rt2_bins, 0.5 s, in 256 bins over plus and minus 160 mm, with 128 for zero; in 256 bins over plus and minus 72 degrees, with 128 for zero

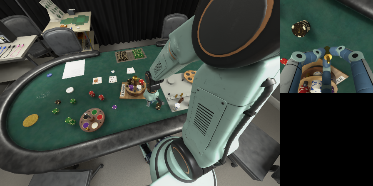R 294 -22 894, -1 1 -100, 30 95 0, 10, tips 0 -11 146, 13 8 147, -11 7 147. Base. Camera 39 179 1477, 51 -25 -83, -44 -90 0

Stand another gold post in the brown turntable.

0 141 221 128 128 128 128 255 128 128 128 128 128 128 128 128 128 128 128 128
